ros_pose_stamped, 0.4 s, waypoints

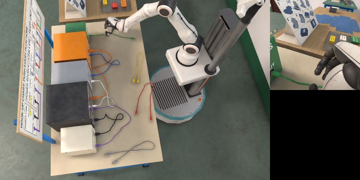R 566 -475 96, 46 -10 -88, -18 -98 1, 12, tips 24 43 154, 25 91 157, 9 62 105, -14 57 94, -30 55 85. Base. Camera 763 695 1683, -15 -35 -93, -94 33 3
pose: {position: {x: 0.5659, y: -0.4754, z: 0.0962}, orientation: {x: 0.966, y: -0.087, z: 0.242, w: 0.028}}
gripper: {position: 0.0125}
thumb: {thumb_x: 0.0241, thumb_y: 0.0427, thumb_z: 0.1542}
index: {index_x: 0.0246, index_y: 0.0912, index_z: 0.1565}
middle: {middle_x: 0.0093, middle_y: 0.0618, middle_z: 0.1050}
ring: {ring_x: -0.0140, ring_y: 0.0567, ring_z: 0.0939}
little: {little_x: -0.0303, little_y: 0.0554, little_z: 0.0846}
base: {forward: 0.0000, left: 0.0000, turn_left: 0.000}

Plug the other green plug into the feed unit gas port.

pose: {position: {x: 0.5125, y: -0.4568, z: 0.0920}, orientation: {x: 0.959, y: 0.140, z: 0.244, w: -0.034}}
gripper: {position: 0.0123}
thumb: {thumb_x: 0.0241, thumb_y: 0.0428, thumb_z: 0.1542}
index: {index_x: 0.0247, index_y: 0.0917, index_z: 0.1566}
middle: {middle_x: 0.0093, middle_y: 0.0619, middle_z: 0.1052}
ring: {ring_x: -0.0141, ring_y: 0.0569, ring_z: 0.0939}
little: {little_x: -0.0299, little_y: 0.0553, little_z: 0.0846}
